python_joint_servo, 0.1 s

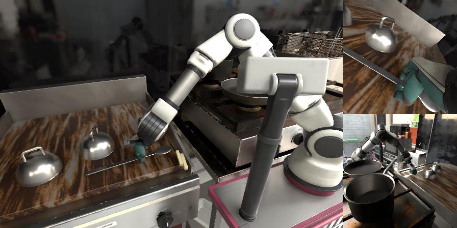R joints -39 43 41 106 -85 58 127, 575 448 -2, 0 6 -100, 100 8 0, 6, tips 19 32 107, 19 61 108, 7 45 62, -10 43 56. Camera -6 533 497, 83 -32 -46, -36 -93 -1
arm.servo_j([-0.687, 0.758, 0.724, 1.842, -1.476, 1.011, 2.221])
arm.gripper.move(0.006)
arm.move_thumb(0.019, 0.032, 0.107)
arm.move_index(0.019, 0.061, 0.108)
arm.move_middle(0.007, 0.045, 0.062)
arm.move_ring(-0.010, 0.043, 0.056)

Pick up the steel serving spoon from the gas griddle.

arm.servo_j([-0.653, 0.751, 0.714, 1.846, -1.488, 0.979, 2.195])
arm.gripper.move(0.000)
arm.move_thumb(0.018, 0.040, 0.102)
arm.move_index(0.020, 0.051, 0.103)
